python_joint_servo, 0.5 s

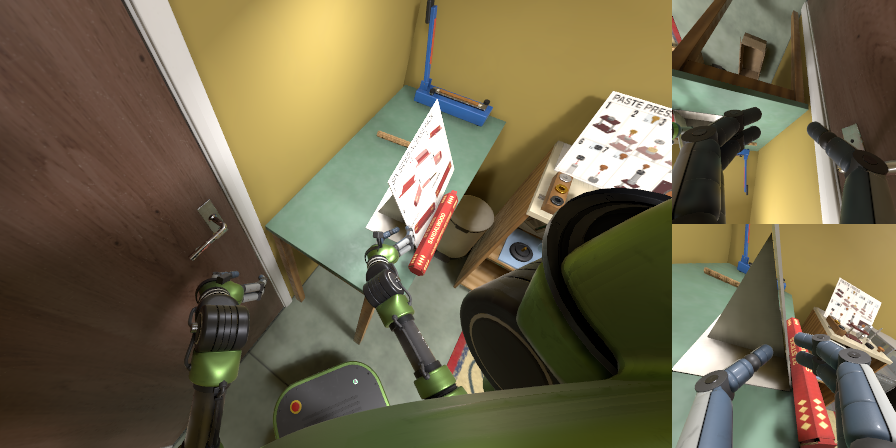R joints -3 -28 116 -39 -33 117, 442 -360 933, 52 -84 -17, -68 -53 51, 24, tips 0 -21 145, 12 19 147, -12 20 147. L joints -29 -23 139 -37 -75 -88, 423 93 992, 51 -36 -78, 61 79 3, 50, tips 0 34 145, 12 -33 147, -12 -33 147. Torso joints 668. Base. Head -20 57. Camera 97 -24 1660, 51 -19 -84, -34 -94 0
right.servo_j([-0.054, -0.489, 2.016, -0.687, -0.578, 2.049])
right.gripper.move(0.024)
right.move_thumb(0.000, -0.021, 0.145)
right.move_index(0.012, 0.019, 0.147)
right.move_middle(-0.012, 0.020, 0.147)
left.servo_j([-0.506, -0.402, 2.422, -0.648, -1.308, -1.542])
left.gripper.move(0.050)
left.move_thumb(0.000, 0.034, 0.145)
left.move_index(0.012, -0.033, 0.147)
left.move_middle(-0.012, -0.033, 0.147)
torso.move(0.668)
base.move(0.000, 0.000, 0.000)
head.move(-0.351, 0.999)

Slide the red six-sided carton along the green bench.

right.servo_j([0.071, -0.447, 1.978, -0.517, -0.511, 1.846])
right.gripper.move(0.013)
right.move_thumb(0.000, -0.015, 0.145)
right.move_index(0.012, 0.014, 0.147)
right.move_middle(-0.012, 0.015, 0.147)
head.move(-0.352, 0.999)
